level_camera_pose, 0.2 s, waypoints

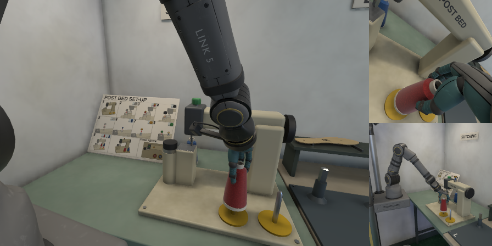R 138 230 366, 0 100 0, 66 0 75, 37, tips 12 14 104, 20 64 106, 6 63 105. Base. Camera 367, 1 27 96, 100 -2 0
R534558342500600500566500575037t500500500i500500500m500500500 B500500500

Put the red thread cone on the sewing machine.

R534566342500600500566500575023t501505500i500497500m500497500
